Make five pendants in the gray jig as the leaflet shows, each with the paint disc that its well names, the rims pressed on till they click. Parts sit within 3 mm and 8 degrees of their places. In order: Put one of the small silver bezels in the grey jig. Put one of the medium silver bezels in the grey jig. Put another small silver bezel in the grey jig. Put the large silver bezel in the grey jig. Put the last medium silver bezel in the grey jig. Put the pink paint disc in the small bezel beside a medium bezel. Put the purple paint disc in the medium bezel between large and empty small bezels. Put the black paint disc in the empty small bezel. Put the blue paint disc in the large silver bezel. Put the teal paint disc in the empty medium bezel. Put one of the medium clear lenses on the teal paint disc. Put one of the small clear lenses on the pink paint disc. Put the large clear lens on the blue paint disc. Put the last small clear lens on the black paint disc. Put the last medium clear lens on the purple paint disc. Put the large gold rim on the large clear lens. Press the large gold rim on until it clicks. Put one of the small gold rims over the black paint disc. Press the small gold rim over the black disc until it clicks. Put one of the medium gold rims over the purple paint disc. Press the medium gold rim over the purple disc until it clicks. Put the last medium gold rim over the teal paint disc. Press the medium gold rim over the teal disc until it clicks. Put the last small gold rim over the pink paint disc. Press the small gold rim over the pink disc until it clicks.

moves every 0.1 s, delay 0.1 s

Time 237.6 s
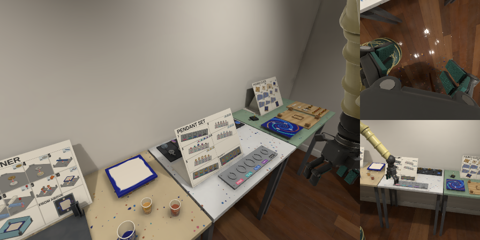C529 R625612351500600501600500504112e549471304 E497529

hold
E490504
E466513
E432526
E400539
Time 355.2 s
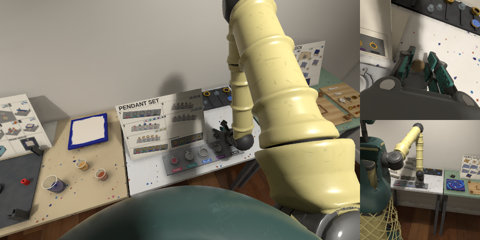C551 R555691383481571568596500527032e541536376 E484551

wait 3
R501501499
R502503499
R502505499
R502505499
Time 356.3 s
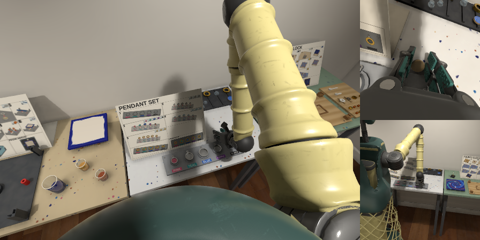C551 R555695382481571568596500527032e542541377 E484551

R500501497
R501498496
R501496495
R501496495
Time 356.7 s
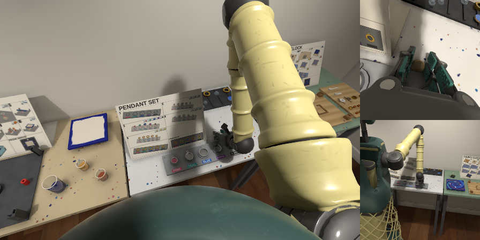C551 R556695381481570568596500527032e543541377 E484551

R502497493
R502497493
R502498493
R501499494
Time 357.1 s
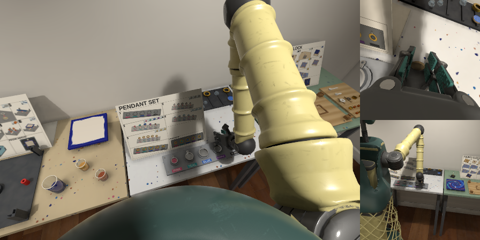C551 R556694379481570568596500527033e543541377 E484551

R502500494
R502500493
hold
R501501496
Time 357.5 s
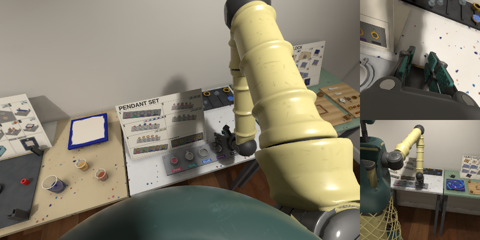C551 R557694377481570568596500527033e544541377 E484551

hold
hold
hold
R498499505
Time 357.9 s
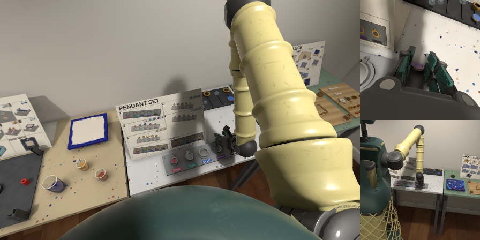C551 R557694377481570568596500527033e544541377 E484551

R496499512
R494499519
R493501522
R494503522
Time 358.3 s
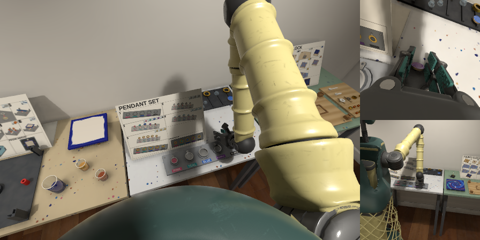C551 R556694382481571568596500527033e543539377 E484551

R495505517
R497504510
R498503503
R500503499499500499500
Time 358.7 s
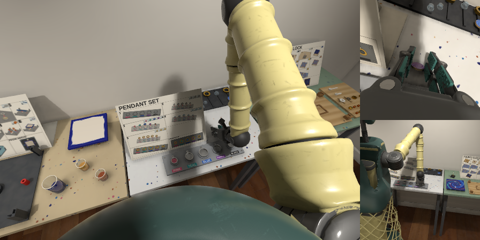C551 R554695389481571568596500527033e541539377 E484551

R500504497496500498500
R500505498490500497500
R500504499486500496500
R500502500483500495500
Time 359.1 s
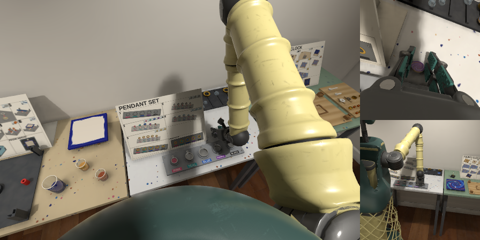C551 R554697388483577561596500527033e539535375 E484551

R500502500482500494500
R500502501482500494500
R500502502482500494500
R500503502482500495500
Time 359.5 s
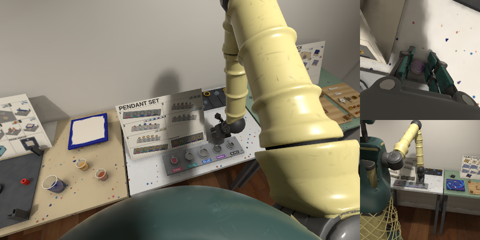C551 R554698389489591539596500527033e539525372 E484551

R500503502482500495500
R500503502482500494500
R500503503483500494500
R500502503489500497500
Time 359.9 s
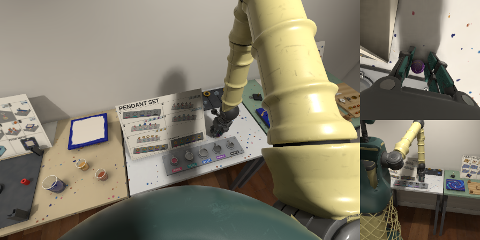C551 R553699389496599516596500527033e547522371 E484551

R500501501497500500513
hold
hold
R499500500500500500500
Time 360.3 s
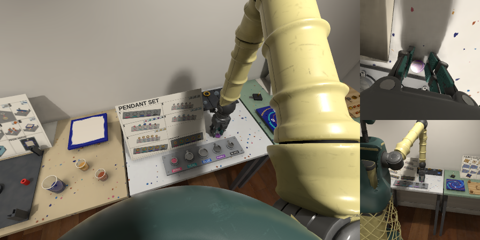C551 R553700390498600507596500527046e554522371 E484551

R500500500499500500500
R501499496496500499500
R502498493494500498500
R502498492495500498500
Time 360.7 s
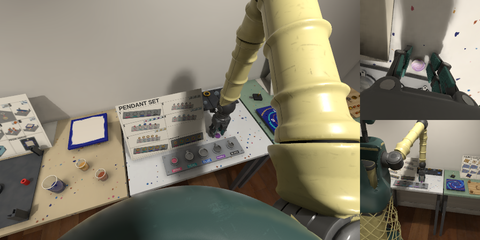C551 R554700389499600503596500527046e557522371 E484551

R502499491
R501499494
hold
hold
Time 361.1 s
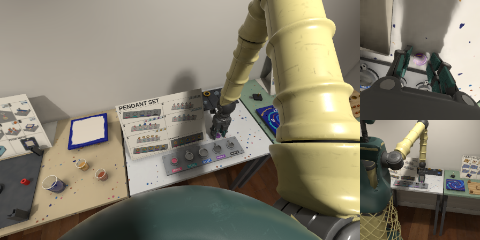C551 R554699386500600500596500527046e557521371 E484551

hold
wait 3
R500502499500500500497
R501503499
R501502499
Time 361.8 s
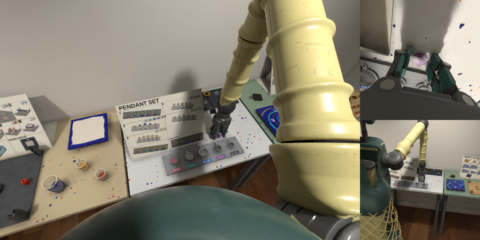C551 R554699386500600500596500527045e557522371 E484551

R500501499
R499500499500500500485
hold
hold
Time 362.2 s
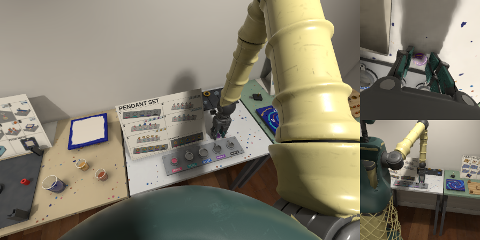C551 R555700386500600500596500527031e557523371 E484551

R500500500
R500500500501500500495
hold
R500499500500500500500
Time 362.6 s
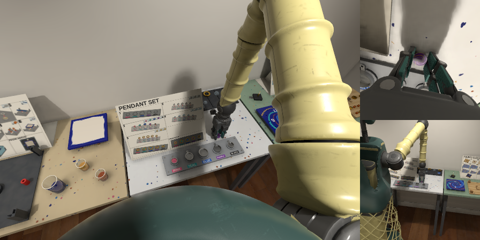C551 R555700386500600500596500527031e556522371 E484551

hold
R500500500
hold
hold
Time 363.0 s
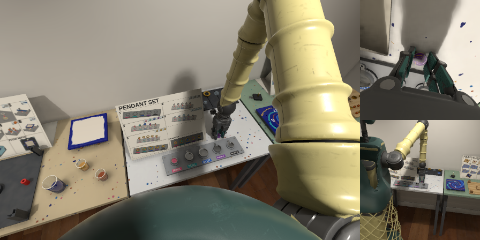C551 R555700386500600500596500527031e557522371 E484551

R499495499
R500489498
R499480494
R497476486
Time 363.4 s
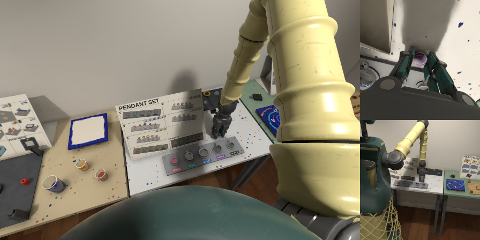C551 R555697385500600500596500527031e557520370 E484551

R493479471
R490486459
R490492458
R492496464
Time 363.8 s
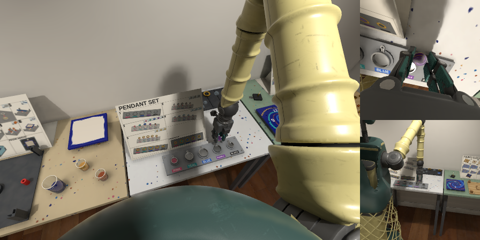C551 R551689372500600501596500527031e550512366 E484551

R495498475
R497499485
R498499493
R499500497
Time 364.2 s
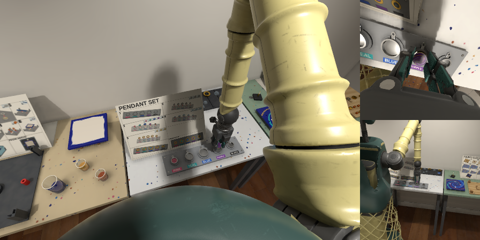C551 R549689363500600500596500527031e541510365 E484551

hold
hold
hold
hold
hold
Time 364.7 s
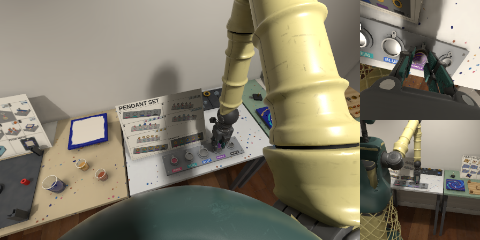C551 R549689363500600500596500527031e541510365 E484551

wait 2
R501503500
R502507500
R502510500
R501510500
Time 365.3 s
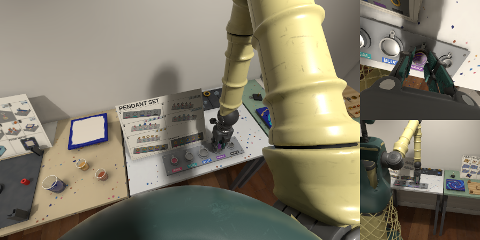C551 R550691363500600500596500527031e541512366 E484551

R500509499e493510505
R499507499e493508504
Re496505502
R500501500
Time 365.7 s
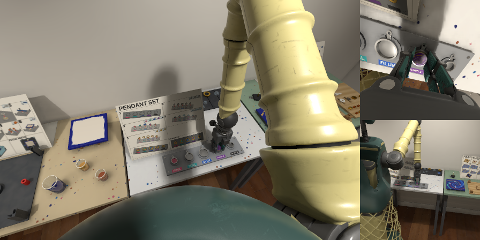C551 R550694363500600500596500527031e539516368 E484551

hold
hold
R500501500500500500510
R500501500500500500509
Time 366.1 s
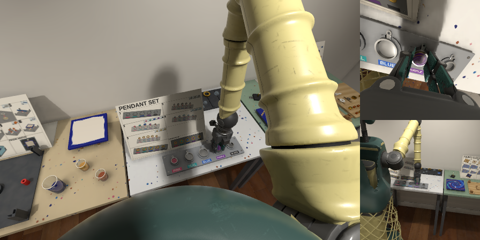C551 R550695363500600500596500527036e539516368 E484551

hold
hold
hold
hold
R500493500
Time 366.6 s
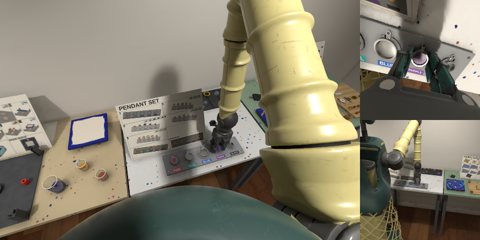C551 R550695363500600500596500527040e539517368 E484551

R500486500
R501476505
R502468513500502500504
R504470529500508500500
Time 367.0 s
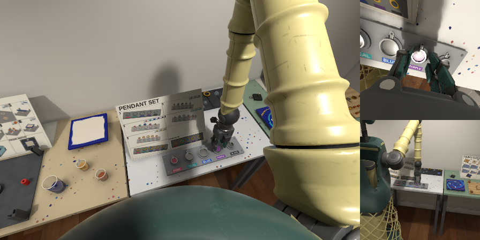C551 R551685365500600500597500526043e545507363 E484551

R505477545500515500500
R506487554500518500500
R505494557500518500500
R502499557500518500500
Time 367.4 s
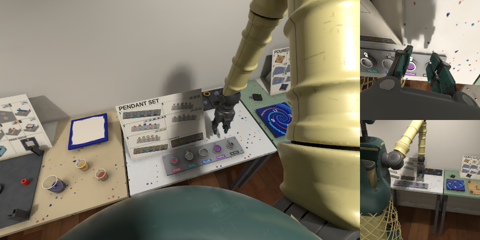C551 R553679387500600500600500502044e560503360 E484551

R500502556500519500500e512517509
R497507555501519500500e504521512
R493510555501518500500e497525515
R490512555501518500500e491527516
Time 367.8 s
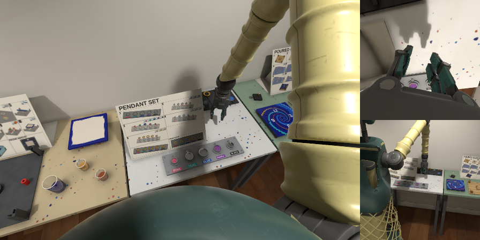C551 R553681408500600500597500478044e563509364 E484551

R486512554501519500500e486529516
R480510551501518500500e480527514
R473506548502518500500e474525512
R464501542502519499500e466520509
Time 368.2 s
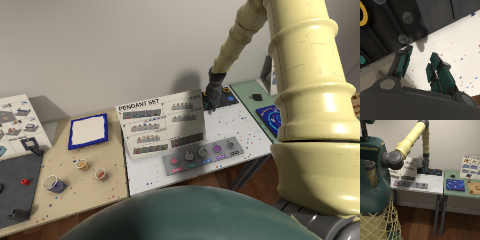C551 R546685431499600500588500452044e558522370 E484551

R456498534501519500500e460516506
R449495526501518500500e456511502
R447495520501518500500
R446496515501518500500
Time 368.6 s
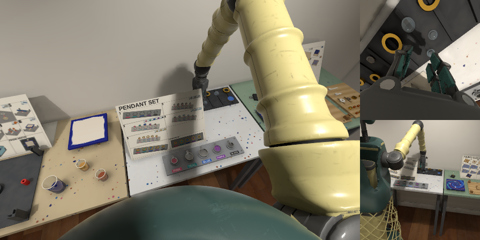C551 R525684446500600500569500427044e538530374 E484551

R445499513501518500500
R445504511501518500500
R445508511501519500500
R452512509501519500500
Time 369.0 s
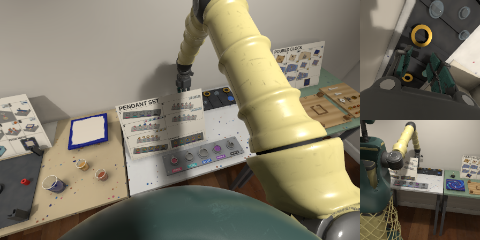C551 R504685451500600501549501413044e522535373 E484551

R460513507501517501500
R473510505501512501500
R484507503501508500500
R493503502
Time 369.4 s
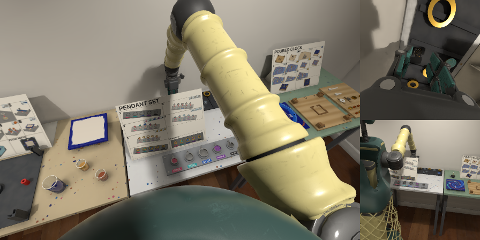C551 R489690454500600501529501404044e508545371 E484551

R498501500
hold
hold
hold
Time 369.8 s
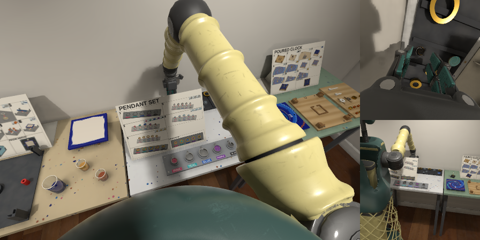C551 R488690455500600502527502404044e506546371 E484551

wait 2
R500505501500500500491
R500511503
R500517502
R499517502
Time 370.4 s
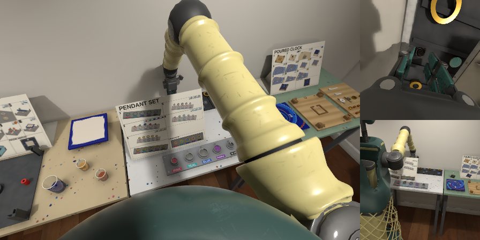C551 R488693455500600502527502404035e506549372 E484551

R499514500
R500507500
hold
R500500499
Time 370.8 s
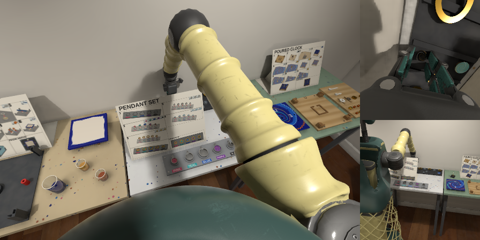C551 R488698456500600502527502404035e506554372 E484551

R499500499500500500485
hold
R500500500
hold
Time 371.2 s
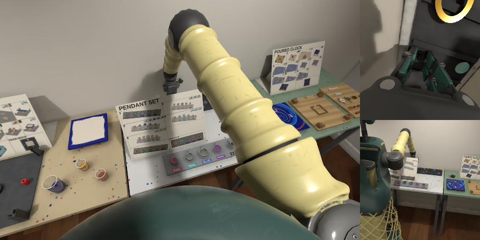C551 R488698455500600502527502404025e506554372 E484551

hold
R500500500500500500493
R500500499500500500504
hold
hold
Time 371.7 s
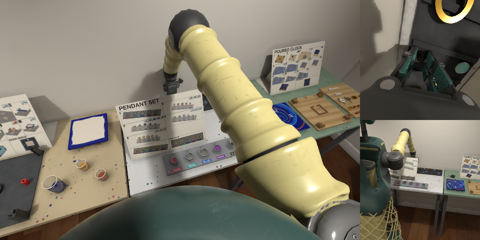C551 R488698455500600502527502404024e506554372 E484551

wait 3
R500494500
R501487500
R505476499
R512469497500497500500
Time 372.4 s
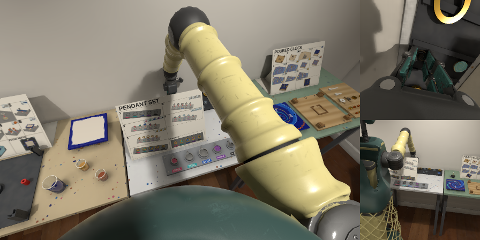C551 R488696455500600502527502404024e506551372 E484551

R528470493499486500500
R544478490499475500500e544467505
R553486489499470500500e551473507
R554492489499469500500e553478505
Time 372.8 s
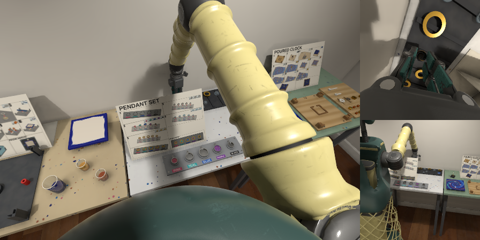C551 R500685453500600502545502411024e517537372 E484551

R553496487499468500500e553483504
R553499484499468500500
R550503481499469500500
R549506476499469499500
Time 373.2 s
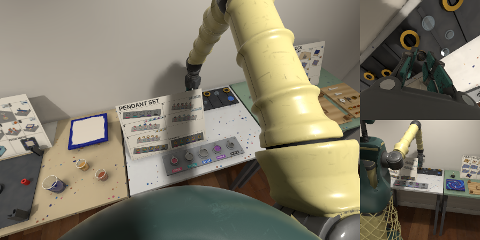C551 R522683447499600501581502441024e539529373 E484551

R544507469500469500500
R538506461500469500500
R532502455499469500500
R528499451499470499500
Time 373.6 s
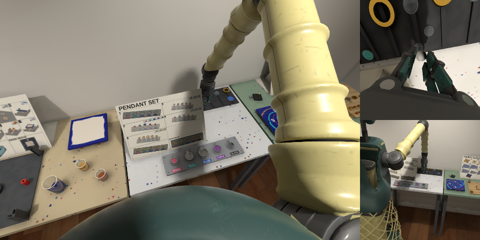C551 R541686433499600501599502484024e558525371 E484551

R525497450499473499500e528481488
R523496450499478500500e523480487
R522496449499488500500e513480488
R521496448e505480489
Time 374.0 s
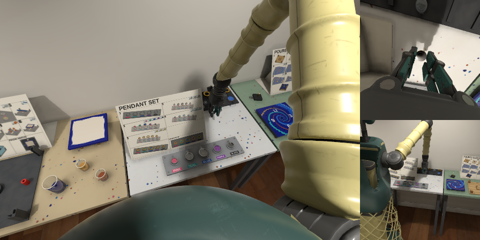C551 R552685412499600500597501524024e570516366 E484551

R520496448
R521498448
R521501449
R520505450
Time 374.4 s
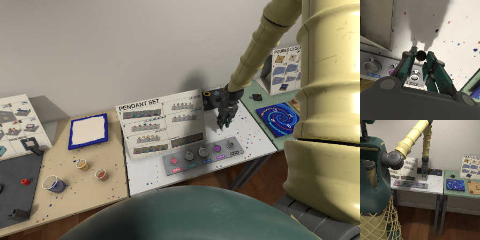C551 R561684390499600500596501527024e571508362 E484551

R517508455
R514510462
R510509475
R506506485
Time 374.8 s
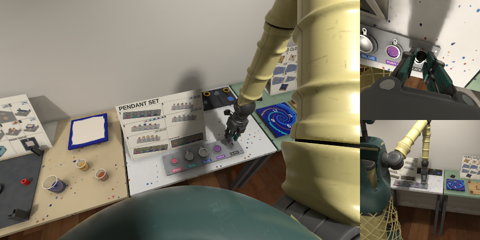C551 R568687371499600500596501527024e567508363 E484551

R503503493
hold
hold
hold
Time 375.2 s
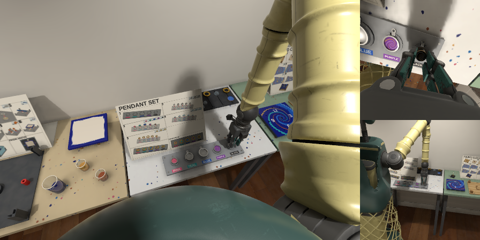C551 R570688366499600500596501527024e566510364 E484551

hold
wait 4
R500504498
R500508497
R500511498
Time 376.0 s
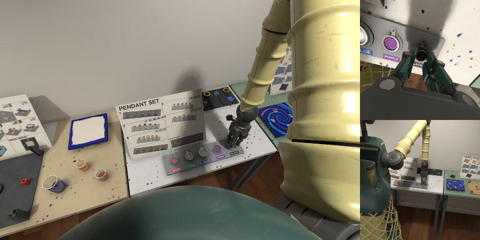C551 R570690366499600499596501527024e565510364 E484551

R500511500
R500510499
R500507500
R500504500
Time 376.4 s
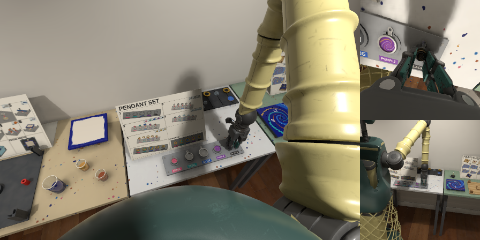C551 R570694366499600499596501527024e564515367 E484551

hold
hold
hold
R500501500500500500510
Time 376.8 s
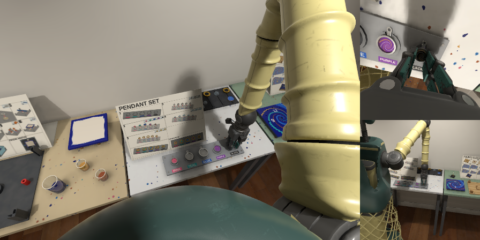C551 R570695366500600500596501527024e563516368 E484551

R500501500500500500507
hold
hold
hold
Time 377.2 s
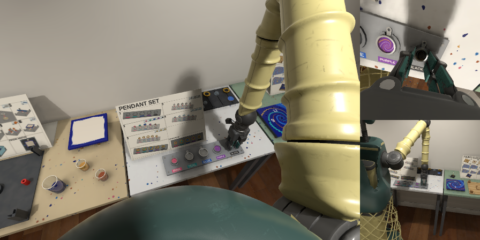C551 R570695366500600500596500527032e563516368 E484551

hold
R499495500
R500489501
R501481508
R503478518
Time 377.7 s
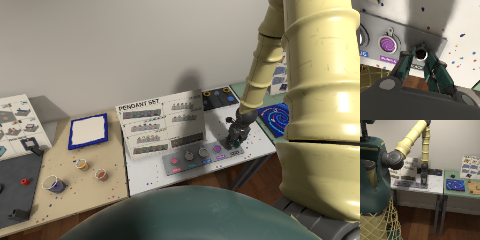C551 R570690367500600500596501527032e566512365 E484551

R506483533
R509493546500499499534
R510499552
R509500554500500500500
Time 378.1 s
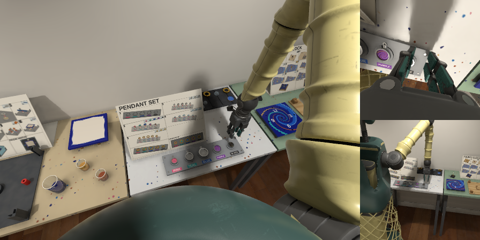C551 R573686382500600500596500528036e575509362 E484551

R509499553e534516499
R510499552e530518500
R510499553e524520502
R509500552e518521504
